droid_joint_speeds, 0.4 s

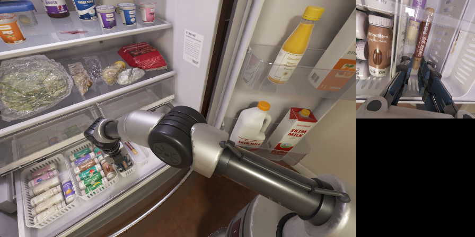R joints 21 79 46 -8 59 31, 604 -250 32, -10 -8 -99, -73 -67 13, 18. Torso joints 123. Camera 348 80 706, 6 -70 -71, -99 -13 4

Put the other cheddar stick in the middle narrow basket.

[0.11, -0.16, -0.05, 0.38, 0.44, -0.37, 0.90, 0.000]
